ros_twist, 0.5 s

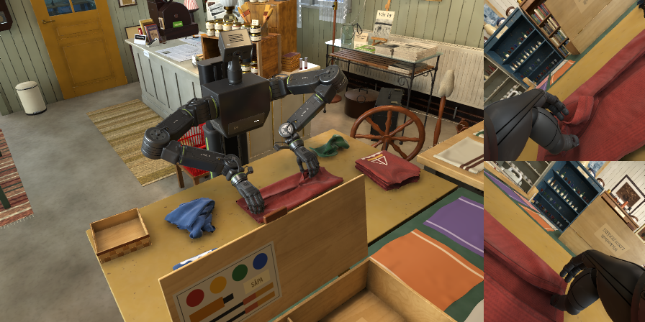R 539 -215 29, 41 2 -91, 91 4 41, 32, tips 13 17 104, 17 62 105, 3 60 105, -11 57 102, -24 61 92. L 472 75 34, 28 1 -96, -96 -4 -28, 35, tips 12 -15 104, 18 -64 105, 3 -63 106, -11 -62 103, -24 -63 92. Base. Camera 1461 -759 888, -76 40 -52, 51 86 -8

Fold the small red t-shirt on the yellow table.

right_twist: {linear: {x: 0.000, y: 0.000, z: 0.004}, angular: {x: 0.00, y: 0.00, z: 0.00}}
right_gripper: {position: 0.031}
right_thumb: {thumb_x: 0.000, thumb_y: 0.004, thumb_z: 0.000}
right_index: {index_x: 0.000, index_y: -0.003, index_z: 0.000}
right_middle: {middle_x: 0.000, middle_y: -0.002, middle_z: -0.001}
right_ring: {ring_x: 0.000, ring_y: 0.003, ring_z: 0.001}
right_little: {little_x: 0.002, little_y: 0.003, little_z: -0.001}
left_twist: {linear: {x: 0.001, y: 0.001, z: 0.003}, angular: {x: 0.00, y: 0.00, z: 0.00}}
left_gripper: {position: 0.036}
left_thumb: {thumb_x: 0.002, thumb_y: -0.004, thumb_z: 0.001}
left_index: {index_x: 0.000, index_y: 0.003, index_z: 0.001}
left_middle: {middle_x: 0.000, middle_y: 0.000, middle_z: 0.000}
left_ring: {ring_x: 0.000, ring_y: 0.000, ring_z: 0.000}
left_little: {little_x: 0.001, little_y: -0.003, little_z: -0.001}
cmd_vel: {linear: {x: 0.000, y: 0.000}, angular: {z: 0.000}}
